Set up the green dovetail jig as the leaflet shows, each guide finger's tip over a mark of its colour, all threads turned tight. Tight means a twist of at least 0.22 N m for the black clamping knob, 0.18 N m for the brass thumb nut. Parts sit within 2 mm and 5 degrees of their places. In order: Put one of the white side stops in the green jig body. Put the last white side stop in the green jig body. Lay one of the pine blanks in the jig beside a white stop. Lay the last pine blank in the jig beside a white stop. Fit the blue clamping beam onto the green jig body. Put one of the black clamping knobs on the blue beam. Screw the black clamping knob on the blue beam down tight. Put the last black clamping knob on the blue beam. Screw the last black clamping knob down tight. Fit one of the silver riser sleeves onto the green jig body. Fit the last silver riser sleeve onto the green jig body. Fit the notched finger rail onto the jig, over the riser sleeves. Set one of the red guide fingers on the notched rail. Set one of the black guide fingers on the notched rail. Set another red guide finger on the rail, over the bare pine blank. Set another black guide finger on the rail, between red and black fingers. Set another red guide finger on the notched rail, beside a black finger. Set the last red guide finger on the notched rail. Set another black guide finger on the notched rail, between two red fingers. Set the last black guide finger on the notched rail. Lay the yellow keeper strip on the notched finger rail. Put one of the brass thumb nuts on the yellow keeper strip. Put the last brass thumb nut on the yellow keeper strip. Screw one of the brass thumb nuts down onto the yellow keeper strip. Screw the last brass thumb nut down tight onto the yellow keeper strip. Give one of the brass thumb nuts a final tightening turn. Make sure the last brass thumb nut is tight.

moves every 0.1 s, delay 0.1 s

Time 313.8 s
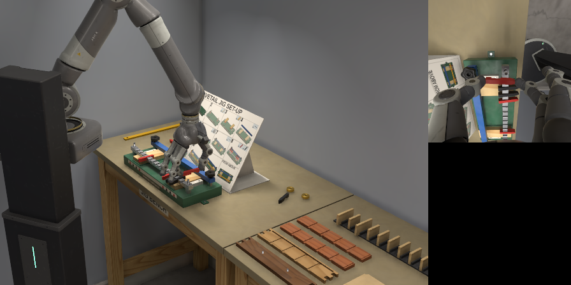C523 R482726720500600499416500445061t500459676i530596676m500543678r470595676e427575724

R487511503500497501500i500501499e504502498
R494510501i500502499m500491499r500502499e507504498
R498509500m500490499e508505500
R499508500500500501500t500507499i500501500m500489499r500499500e507505501
R500505500i500499501e504503500
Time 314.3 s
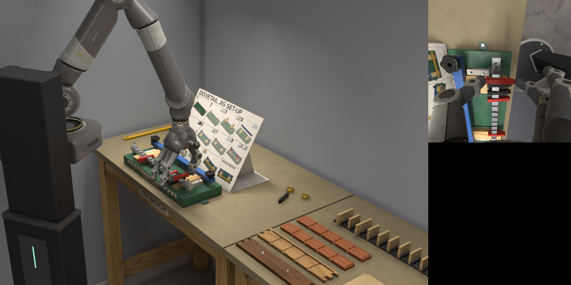C523 R475732721500600499419499441061t500459676i530597675m500543678r470597675e429575724

Ri500498501r500498501e501501500
hold
hold
R501501501t500506499i500501500m500491498r500501500
R501503500500499499500i500502499m500491499r500502499
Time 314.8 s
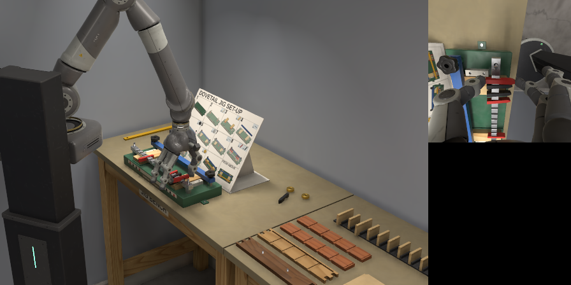C523 R475733721499600499419499441061t500459676i530595676m500543678r470595676e430576724

R500503500i500502499r500503499
R499503500
R500506500
R500508500m500490498r500499500
R500507500i500499500
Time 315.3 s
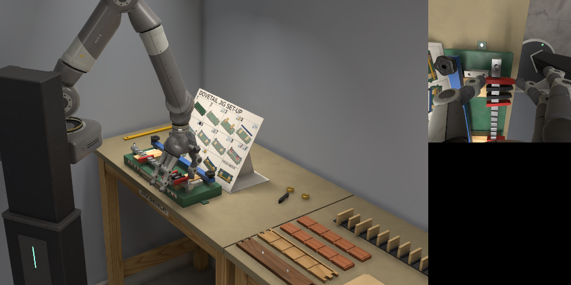C523 R475736721500600499420499440062t500459676i530598675m500543678r470599675e432578724

R500506500
R500504500i500499501m500490499r500499500
hold
Ri500499501r500499501
Ri500498501m500489499r500499501
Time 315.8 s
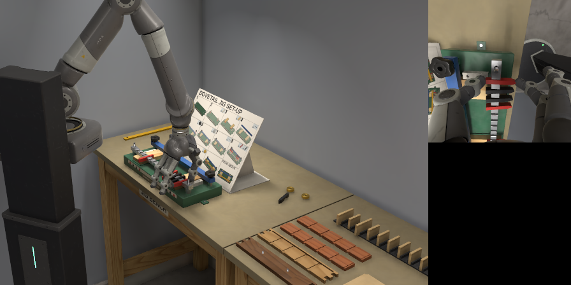C523 R475738721500600499420499440061t500459676i530597676m500543678r470596675e434579724

Rt500507499
hold
Rt500505499m500492499r500499500
Rt500502500m500497500r500500499
Rt500499500i500501500m500501500r500501500
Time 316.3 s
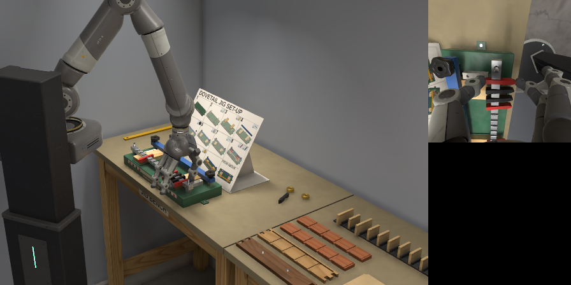C523 R475738721500600499420499440062t500459676i530595676m500543678r470595676e434579724

Rt500498500m500502500
Rt500496500m500503500
Rt500495500i500499500m500504500
Rt500493500i500513492m500504500r500513492
Ri500521487m500501500r500516490
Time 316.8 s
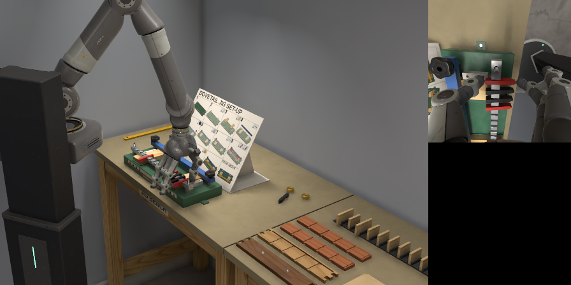C523 R475738721500600499420499440070t500454676i530596676m500547678r470597676e434579724

Ri500522486r500516490
Ri500515490r500515490
R500498500i500509493r500512491
R500493500r500508493
R500487500i500503497r500504497
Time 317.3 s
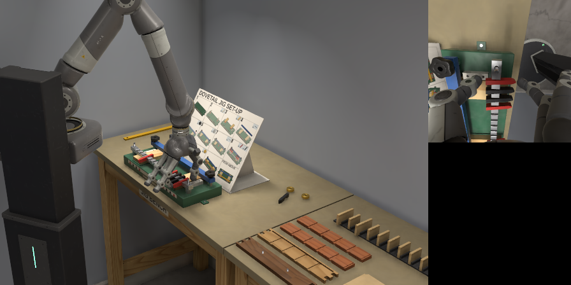C523 R475737721500600499420499440075t500450676i530622659m500548678r470621661e434579724

R499483500r500503497
R499484500r500505496
R500491500i500503497
Ri500504496
R500500500
